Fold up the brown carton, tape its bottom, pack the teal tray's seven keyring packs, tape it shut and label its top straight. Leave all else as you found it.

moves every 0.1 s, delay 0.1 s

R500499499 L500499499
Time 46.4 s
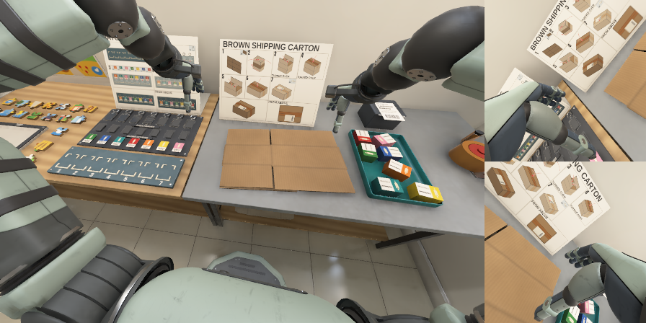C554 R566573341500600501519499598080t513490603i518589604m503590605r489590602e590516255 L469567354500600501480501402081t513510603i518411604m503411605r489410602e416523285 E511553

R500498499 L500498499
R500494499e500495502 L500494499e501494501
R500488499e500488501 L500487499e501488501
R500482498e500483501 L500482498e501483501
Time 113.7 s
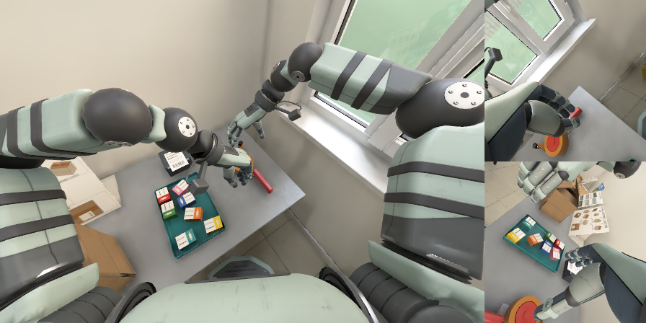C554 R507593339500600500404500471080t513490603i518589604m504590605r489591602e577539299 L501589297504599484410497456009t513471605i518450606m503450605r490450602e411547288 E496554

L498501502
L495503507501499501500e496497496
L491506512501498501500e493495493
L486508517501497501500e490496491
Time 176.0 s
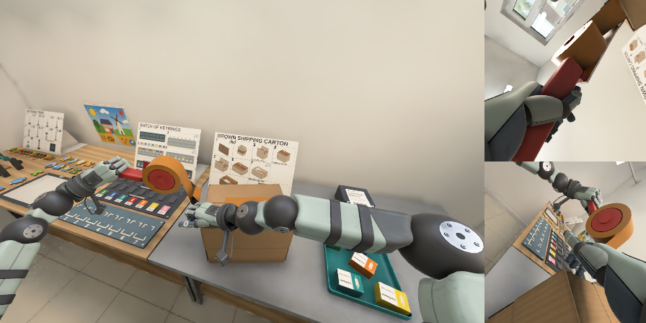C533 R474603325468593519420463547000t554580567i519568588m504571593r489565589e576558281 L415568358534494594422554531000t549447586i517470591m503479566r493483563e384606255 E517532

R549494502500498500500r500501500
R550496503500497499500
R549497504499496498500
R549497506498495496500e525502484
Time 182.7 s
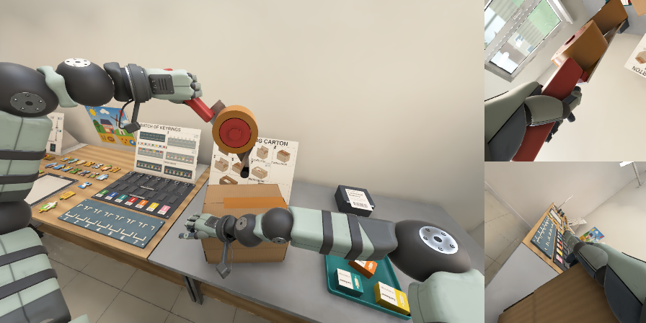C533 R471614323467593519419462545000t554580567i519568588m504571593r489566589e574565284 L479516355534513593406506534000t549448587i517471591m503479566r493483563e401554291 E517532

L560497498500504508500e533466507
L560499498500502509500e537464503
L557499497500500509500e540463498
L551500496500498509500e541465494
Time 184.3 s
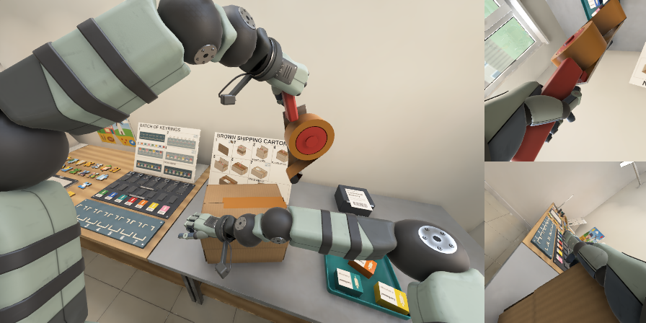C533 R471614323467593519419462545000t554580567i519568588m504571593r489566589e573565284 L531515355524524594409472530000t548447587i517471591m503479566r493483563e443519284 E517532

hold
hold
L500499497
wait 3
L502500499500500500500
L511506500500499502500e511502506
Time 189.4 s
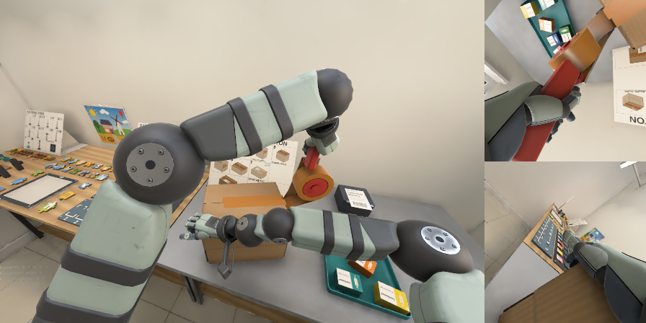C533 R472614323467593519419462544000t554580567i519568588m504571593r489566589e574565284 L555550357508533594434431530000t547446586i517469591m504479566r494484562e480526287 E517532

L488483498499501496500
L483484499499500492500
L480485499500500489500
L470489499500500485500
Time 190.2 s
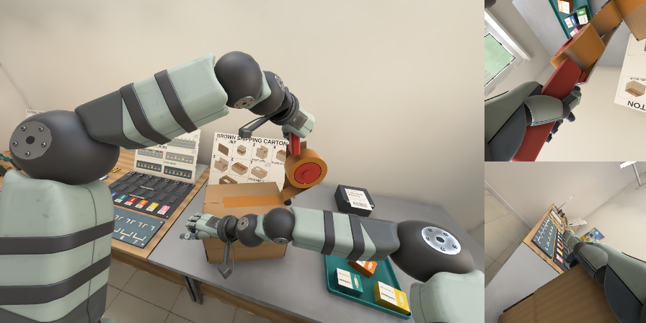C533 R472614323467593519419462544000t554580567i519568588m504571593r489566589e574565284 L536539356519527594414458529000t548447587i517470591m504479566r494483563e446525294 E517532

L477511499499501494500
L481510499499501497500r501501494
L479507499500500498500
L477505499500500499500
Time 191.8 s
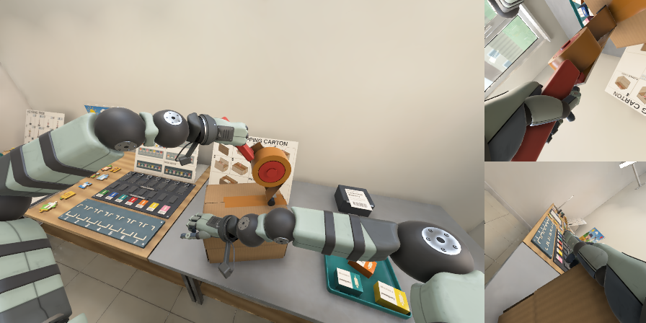C532 R472614323467592519419462544000t554580567i519568588m504571593r489566589e575566284 L502544356526520594405487529000t547446586i517470591m504480566r494484562e406546292 E517532

L493507500500500503500
L484509500500500501500
L480510501500501500500
L480510501500501500500
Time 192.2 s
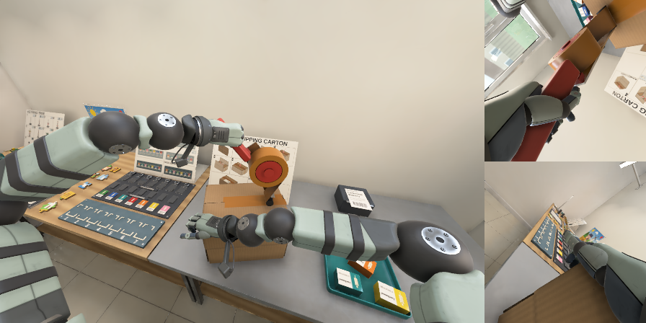C532 R472614323467593519419462544000t554580567i519568588m504571593r489565589e575566284 L499544356527520594405490529000t547446587i517470591m504480566r494485562e403549290 E517532

Rr499499500 L480509500500500501500
L480509500500500501500
L479509500500500501500
L478509501500500502500
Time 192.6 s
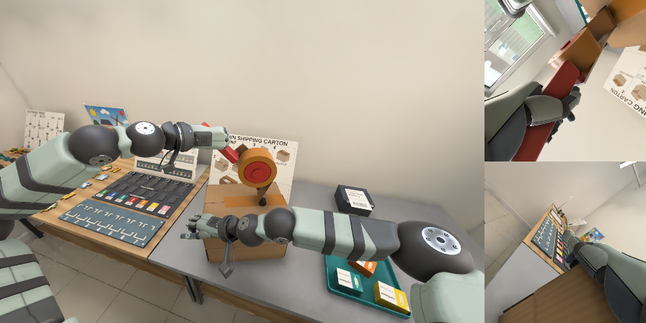C532 R472614323467592519419462544000t554580567i519568588m504571593r488565589e575566284 L489546356529518594405497530000t547446587i517470591m504480566r494485562e396557287 E517532

Rr500500501 L479509500501501502500
L479509500500500502500
L478509500500500502500
L478509500500500502500
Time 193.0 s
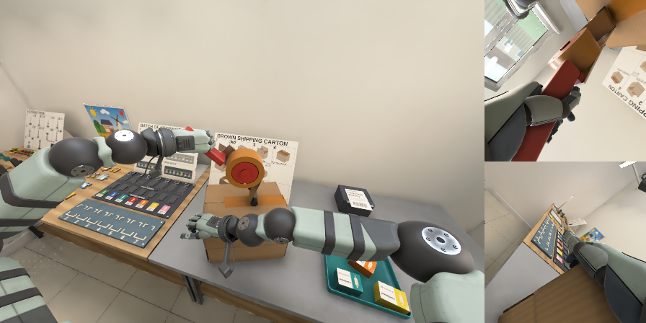C532 R472614323467593519419462544000t554580567i519568588m504571593r488566589e575566284 L480548355530516594405502530000t547446587i517469591m504480566r494485562e390565282 E517532

L478510500500500501500
Rr501499499 L477511500500500501500
L477511500500501501500
L477511500500501501500
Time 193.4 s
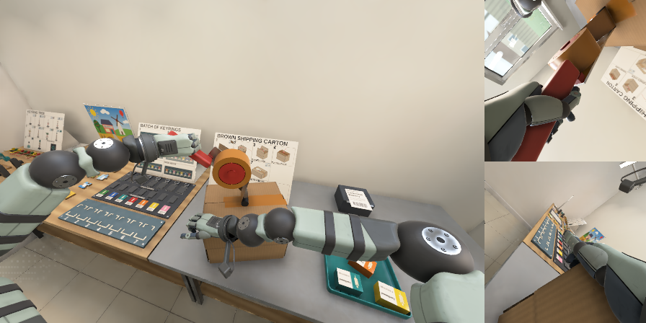C532 R473614323467593519419462544000t554580567i519568588m504571593r489566589e575566284 L469550355530514594405508529000t547446587i517469591m504480566r494485562e386574277 E517532

Rr500498500 L477511500500500501500
L477511500500500501500
L477511500500500501500
L479511500500500502500
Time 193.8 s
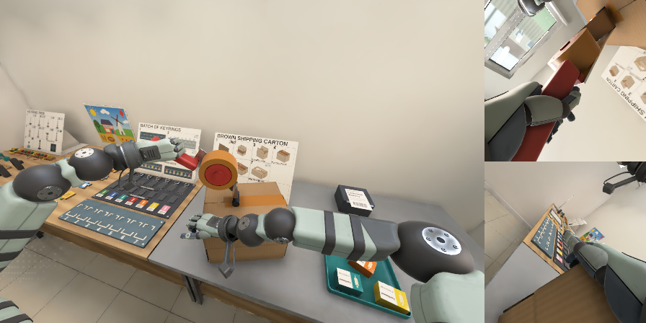C532 R473614323467593519419462544000t554580567i519568588m504571593r489566589e575566284 L458553355531511594406515530000t547446587i517469591m504480566r494485562e383584272 E517532

Rr499499500 L487508501
L497505501500501505500
hold
hold
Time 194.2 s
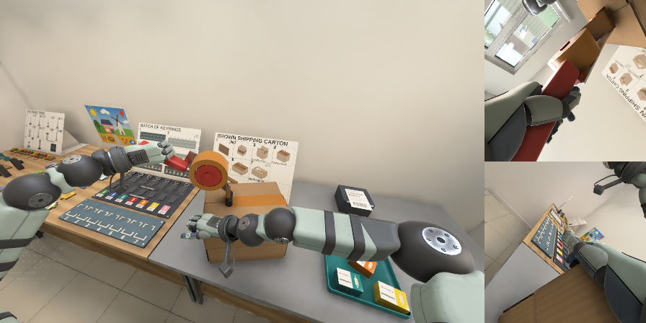C532 R473614323467593519419462544000t554580567i519568588m504571593r489565589e575566284 L452555355532510594406519530000t547446587i517469591m504480566r494485562e383588269 E517532

L493507500500500504500
Rr500499501 L484510500500500502500
L479511500500500502500e499509490
L479511500500500502500e498505489
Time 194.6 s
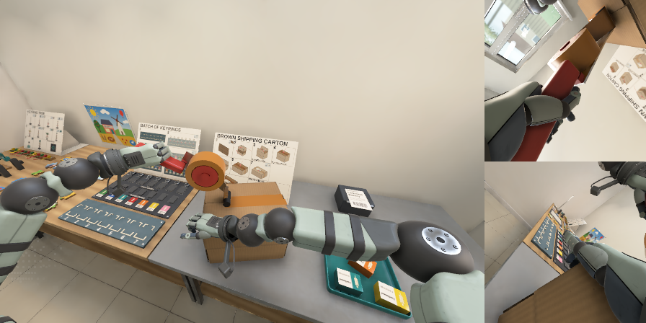C532 R472614323467593519419462544000t554580567i519568588m504571593r489566589e575566284 L448556355532509594407522529000t547446587i517469591m504480566r494485562e382591267 E517532

Rr500499500 L480511500500501501500e499506491
L481511501500501501500
L480511501500500502500
L480511500500500502500
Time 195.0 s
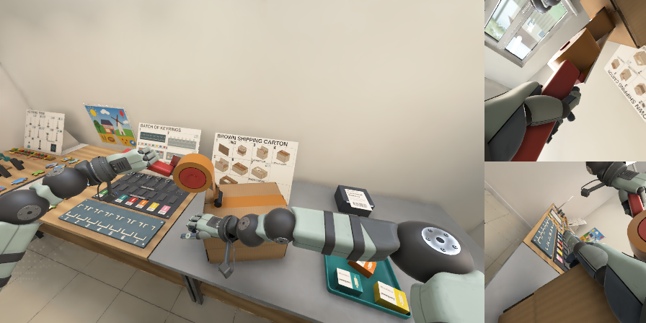C532 R473614323467593519419462544000t554580567i519568588m504571593r489566589e575566284 L438560355533506594409529530000t547446587i517469591m504480566r494485562e382598261 E517532

L480511500500500502500
Rr500499499 L480510501500500501500
L482507501500501498500
L483503500500500495500
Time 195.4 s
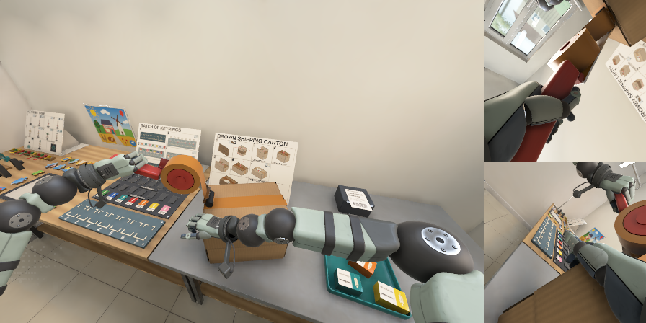C532 R473614323467593519419462544000t554580567i519568588m504571593r489566589e575566284 L429563355533504594411535529000t547446587i517469591m504480566r494485562e382601258 E517532

L484500500501500493500
L485499500501500491500
L484502499500500492500e500504494
L483506498500500494500i500502499e500503492
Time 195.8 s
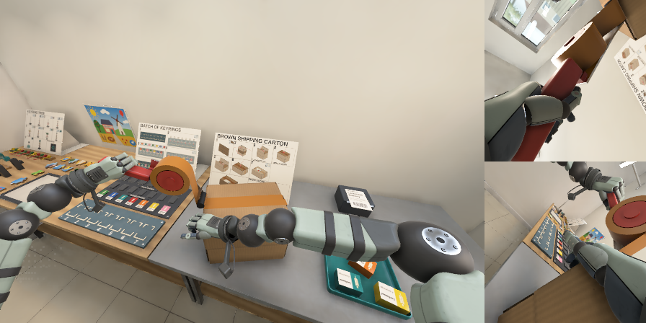C533 R473614323467592519419462544000t554580567i519568588m504571593r489566588e576566284 L421564355533499594417548530000t549448587i517471590m503479566r494484563e384606255 E517532

Rr500499501 L483509498500500494500
L485508499500500494500
L491505499500500495500
hold
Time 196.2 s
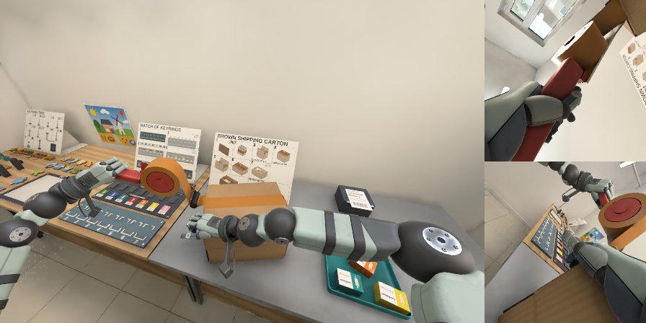C533 R473614323467593519419462544000t554580567i519568588m504571593r489566589e576566284 L414568355533496594421553530000t549448587i517470591m503479566r494484563e384608253 E517532

hold
hold
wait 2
L502498499499500498500
hold
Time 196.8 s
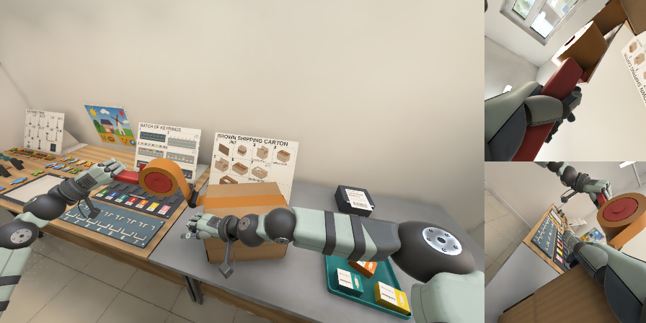C533 R473614323467593519419462544000t554580567i519568588m504571593r489566589e576566284 L414568354533495594421554530000t549448587i517470591m503479566r494484563e384608253 E517532

hold
Rr500499499
hold
R503502499
R503484499499498500500r500499500
R505465499499497500500e503482494
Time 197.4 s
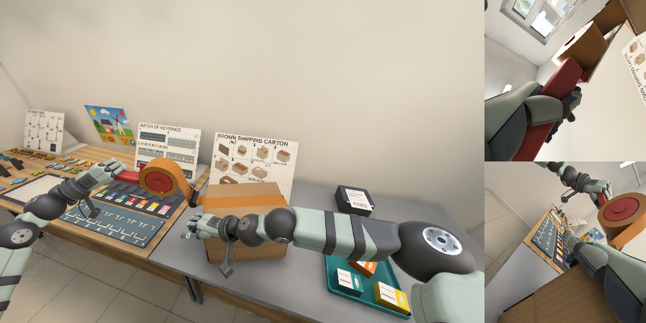C533 R473614323468593518418463544000t554580567i519568588m504571593r489566588e576564283 L414568354533496594422555530000t549448587i517470591m503479566r494484563e384609253 E517532

R515462499500497501500e512484491
R529474500500497500500e523491489
R542486504500497500500r500501500
R548494506r500501500
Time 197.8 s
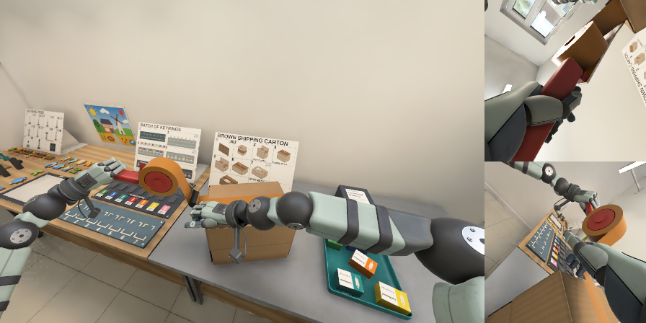C533 R482600323467593517416463540000t554580567i519568588m504571593r489565588e586559278 L414567354533496594422554530000t549448587i517470591m503479566r494484563e385609253 E517532

R550497507499498500500
R549497507499496498500
R549497510499495496500
R548497513499494494500e513498489
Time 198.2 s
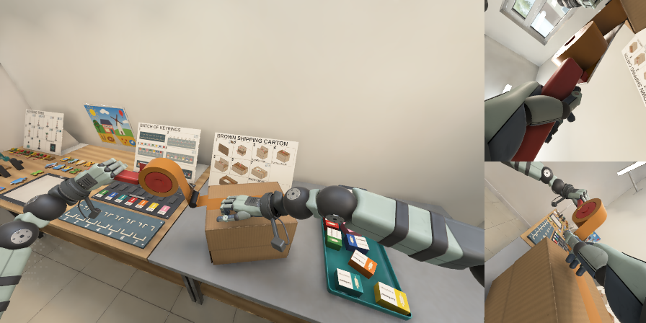C533 R500600326467593515415464537000t554580567i519568588m504571593r489566588e596560272 L414568354533496594422554530000t549448587i517470591m503479566r494484563e384609253 E517532

R548496514498493493500
R548496514497493493500
R548496514498494493500 L501498498
R548497513498494494500
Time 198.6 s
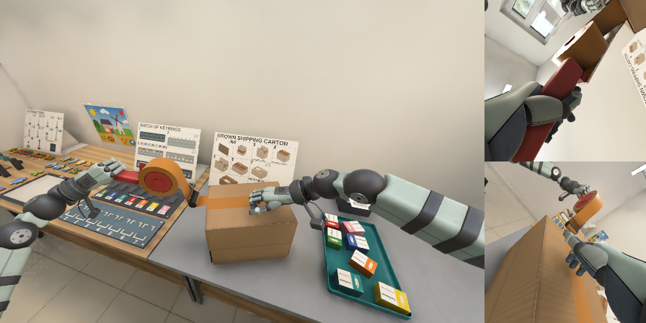C533 R524598333476597509408474529000t554580567i519568588m504571593r489566588e600555267 L414567354533496594422554530000t549448587i517470591m503479566r494484563e384609253 E517532

R548497513498493494500
R547497514498493493500
R546498514498493493500 L500500498500500498500
R542501512498494494500 L498504497500499496500
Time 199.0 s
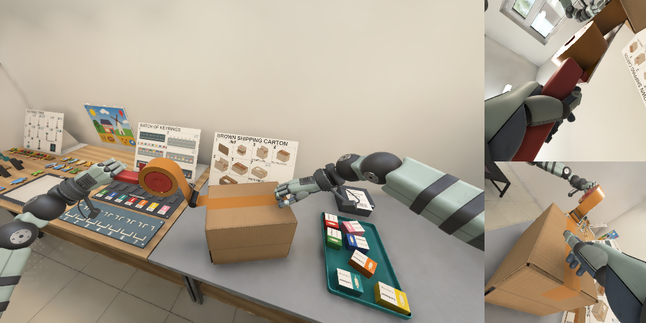C533 R543597339483599504404483521000t554580567i519568588m504571593r489566588e596551267 L414567354533496594422554530000t549448587i517470591m503479566r494484563e384609253 E517532

R528514507499496496500 L494518493500498490500
R513527502 L489531489499497484500e512527481
R504534499500500499500 L487538488499497481500e514528478
R499533498 L487536489500497482500e514523481
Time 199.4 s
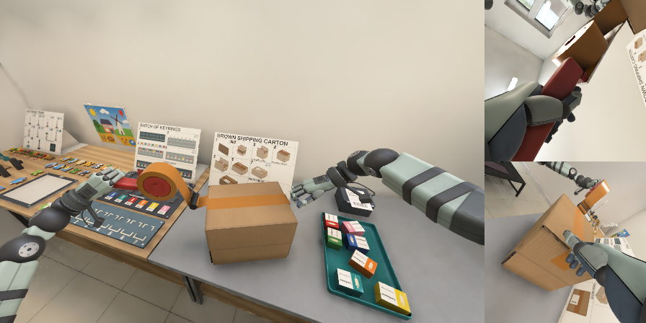C533 R556603343489599501402489515000t554580567i519568588m504571593r489566588e592552270 L410576352530492595428564528000t549448587i517470591m503479566r494484563e387616247 E517532

R492523498 L491525492500498487500e510515489
R488511497 L496513496500499493500
R491503497 L499505498
hold
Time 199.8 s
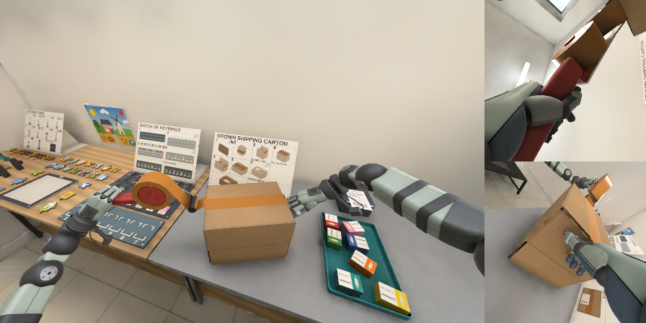C533 R552614342490599502402489515000t554580567i519568588m504571593r489566588e594556272 L406588349525487596440576526000t549448587i517470591m503479566r494484563e391623241 E517532

hold
hold
L505503497e498497497
L509509495499499499500e498496494
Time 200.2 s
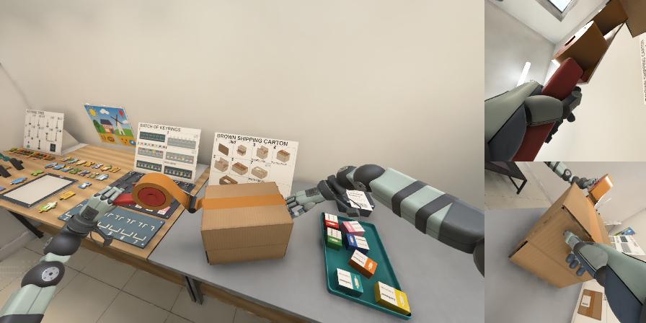C533 R552614342490599502402489515000t554580567i519568588m504571593r489566588e594556272 L406588349525487596440575526000t549448587i517470591m503479566r494484563e391623241 E517532

L511508496e499498494
L512504497e500499498
L511502499e499498500
L510500499
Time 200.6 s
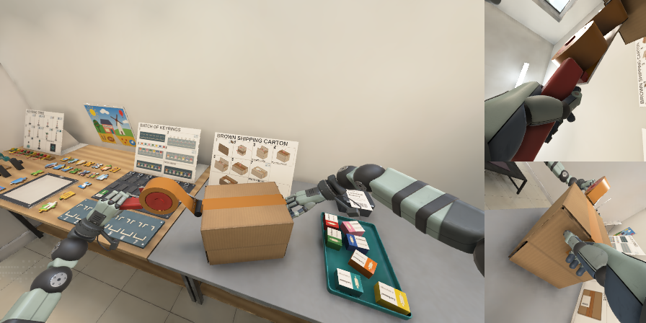C533 R552614342490599502402489515000t554580567i519568588m504571593r489566588e594557272 L411592348524487596439575525000t549448587i517470591m503479566r494484563e390621239 E517532

L507499499
hold
Rm500501500
R499500498500499499500
hold
Rm500502500
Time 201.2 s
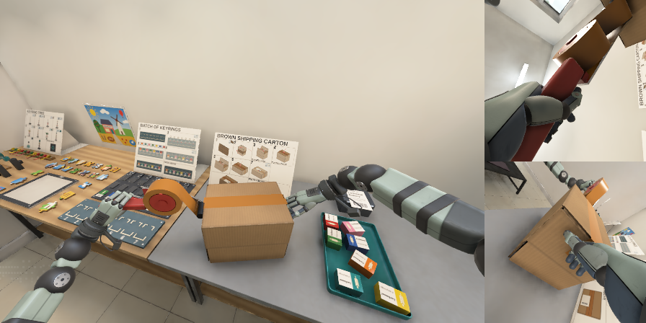C533 R552614343489599502402489515000t554580567i519568588m504570593r489566588e594557272 L412592349524487596439575525000t548449587i517471591m503479566r494484563e390620239 E517532

L504501499499500495500
L505503499499500493500e503505501
Le502503502
hold
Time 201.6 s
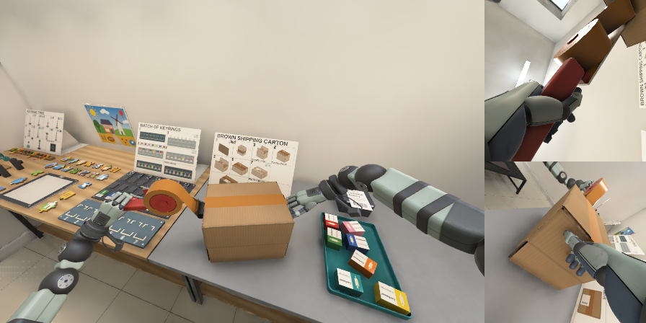C533 R553614343489599502402489515000t554580567i519568588m504569593r489566588e594557272 L412593349524487596442578525000t548449588i517471591m503479566r494484563e390621239 E517532

Rm500503499 L503498499500500497500
hold
hold
Rm500504500 L505500498499500495500
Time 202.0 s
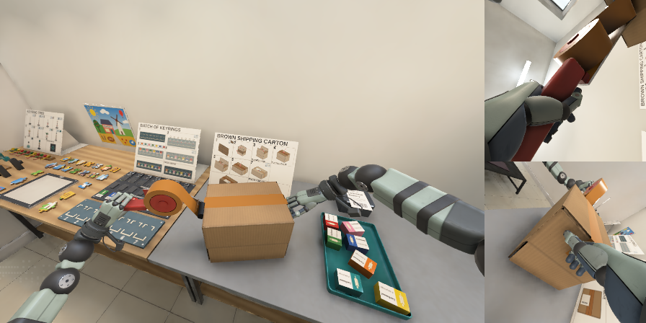C533 R553614343489599502402489515000t554580567i519568588m504569593r489566588e594557272 L412593349524487596442578525000t548449588i517471591m503479566r494484563e390621239 E517532

L506501498499500493500
L506500499499500494500e502503501
Le500501502
R496500498m501504500
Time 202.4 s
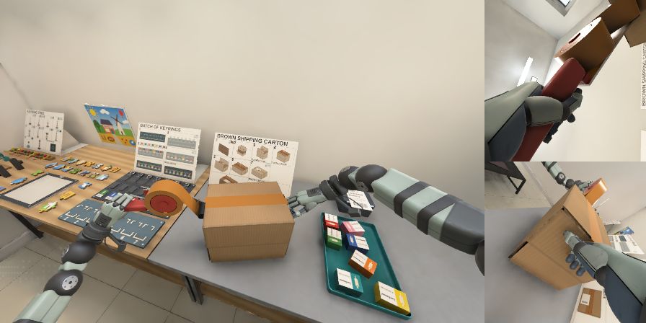C533 R553614343489599502402489516000t554580567i519568588m503570593r489566588e594557272 L413594349524487596445580525000t548450588i517471591m503479566r494484563e391621239 E517532

hold
Rm501505500 L505499499
L505504499
L505510498e500500502
L506514499e501501502
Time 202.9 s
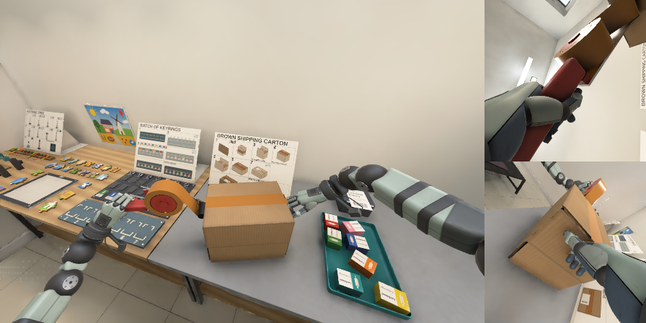C533 R553614343489599502402489516000t554580567i519568588m504570594r489566588e594557272 L413595349524487596445580525000t548450588i517471591m503479566r494484563e391621239 E517532

L506514499e504506502
Rm501505499 L506513499e505509502
L505512499e503506502
L505507499e503504502
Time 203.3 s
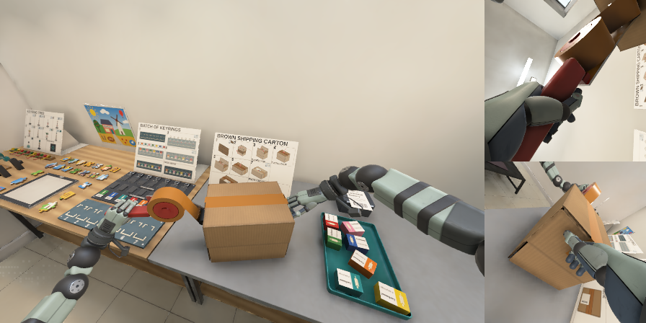C533 R553614343489599502402488516000t554580567i519568588m504570594r489566588e594557272 L413601349524487596445580525000t548450588i517471591m503479566r494484563e390621240 E517532

Rm502504499 L505502499e503504501
Le503505501
hold
Rm501504500 L504496499
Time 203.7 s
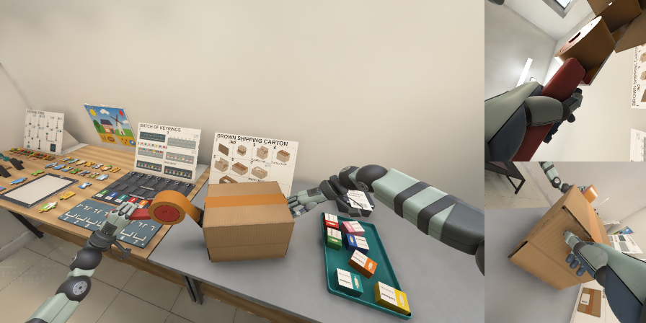C533 R553614343488599502402488516000t554580567i519568588m504571593r489566588e594557272 L413604349524487596445580525000t548450588i517471591m503479566r494484563e390621240 E517532

L501485499499499502500
L498473499499499506500
Rm500502500 L496467498499499508500
L495466498499499509500e489475498
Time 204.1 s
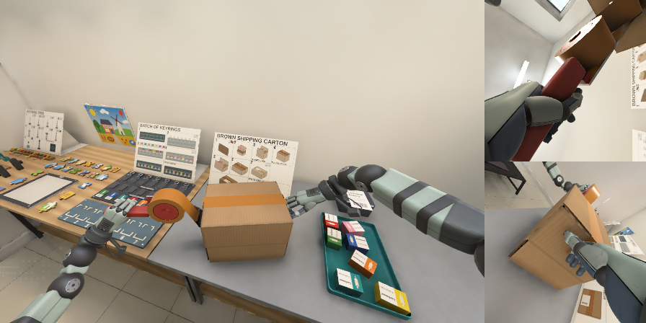C533 R552614342489599502402489515000t554580567i519568588m505574593r489566588e594557272 L412596348525489596439575524000t548450588i517471591m503479566r494484563e386613239 E517532

Rm499499500 L494466498499500509500e490475499
Rm499498500 L494466498499500509500e492477499
Rm499497500 L494467498498500509500e493478499
L494469498499500509500e494480500
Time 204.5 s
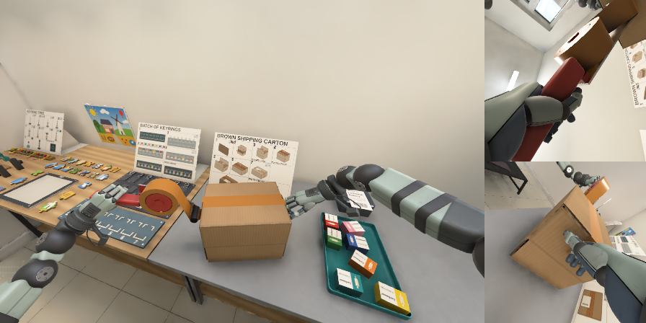C533 R552614342490599502402490514000t554580567i519568588m504573593r489566588e593556272 L410585348526494596429566523000t548450588i517471591m503479566r494484563e383604238 E517532

L497480498499500505500e497489502
Le499497500
hold
L500498498500500499500
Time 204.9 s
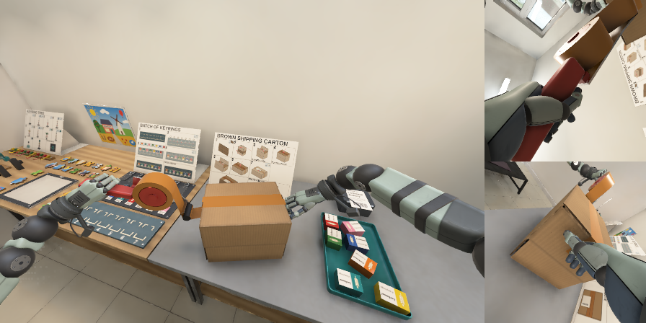C533 R552614342490599502402490514000t554580567i519568588m504571593r489566588e593556272 L408577348526498596422559522000t548449588i517471591m503479566r494484563e381598238 E517532

hold
hold
L501498499
hold
R503497499 L505488500499499501500
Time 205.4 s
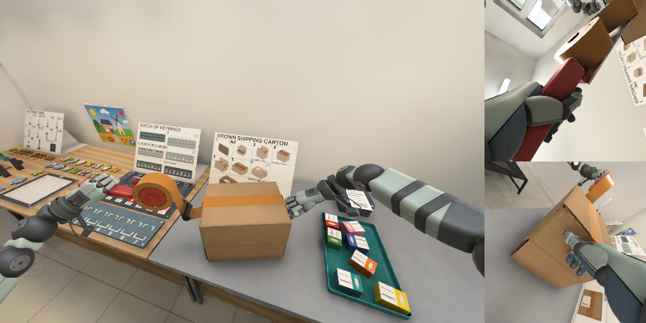C533 R552614342490599502402490514000t554580567i519568588m504571593r489566588e593556272 L408577348526498596422558523000t548449588i517471591m503479566r494484563e381598238 E517532

R507493499500501500500 L512469503498498506500
R510491498 L519456505496498509500
R512490498500501500500 L521452506496498509500e496480515
R511486499500501500500 L519452505496498508500
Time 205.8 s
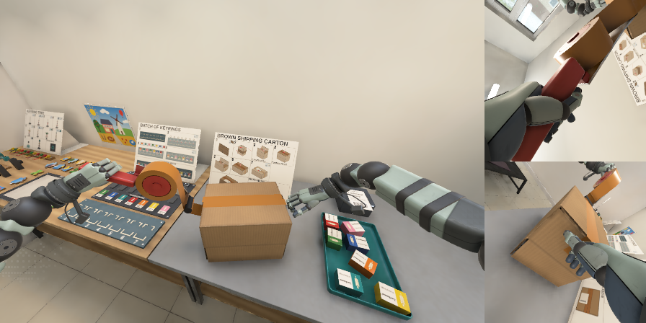C533 R555611342490599502402490515000t554580567i519568588m504571593r489566588e594555271 L414564350524504597415550519000t548449588i517471591m503479566r494484563e380592240 E517532

R510477499 L517453503497498507500
R509467499500501500500 L516455501499499505500
R509457498 L515455499500500504500
R508453499 L517455499499500502500
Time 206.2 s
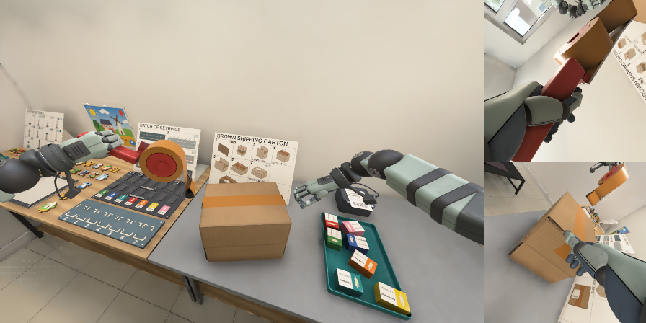C533 R559600343490599502402490517000t554580567i519568588m504571593r489566588e593551270 L421545352521510597410540516000t548449588i517471591m503479566r494484563e379584249 E517532

R506455499e480485503 L520455499500500501500
R503460499e480489504 L524457500500500501500
R501465499e482491503 L528459500
R501475498e487494503 L534462500500500501500e517482546
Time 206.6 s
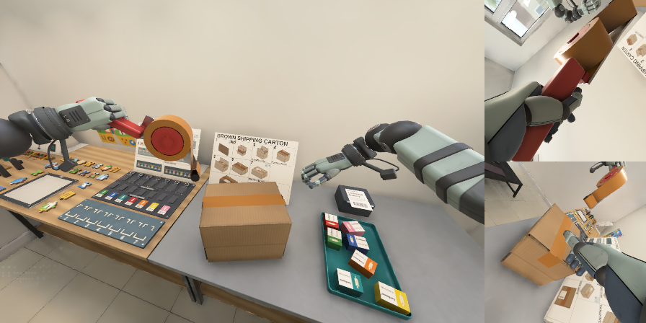C533 R561581343490599502402490517000t554580567i519568588m504571593r489566588e586543269 L430527353521511597408537516000t548449588i517471591m503479566r494484563e381578264 E517532

R501488497e493498503 L540467499500499502500e518476537
L534476498500499502500e514478523
L516488497
R500499498 L502496497
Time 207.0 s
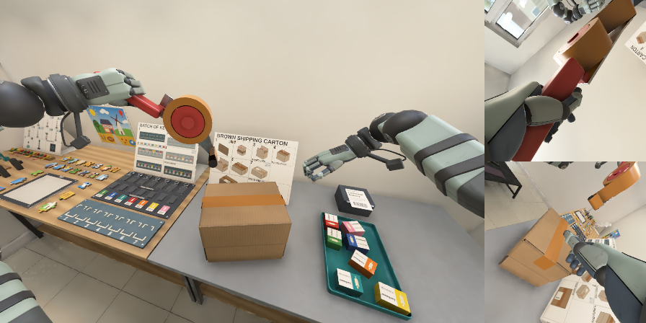C533 R561577342490599501402490517000t554580567i519568588m504571593r489566588e582541269 L444516353520512597407533515000t548449588i517471591m504479566r494484563e388570280 E517532

hold
hold
hold
hold
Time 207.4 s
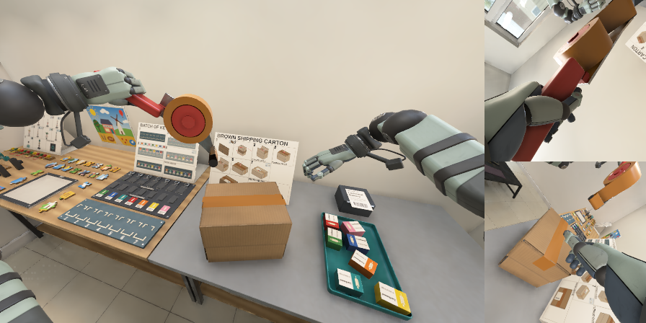C533 R561576343490600501402490517000t554580567i519568588m504571593r489566588e583541269 L444516353520512597407533515000t548449588i517471591m504479566r494484563e388569280 E517532

R503501498 L503497498
hold
hold
hold
R500497497 L501496497
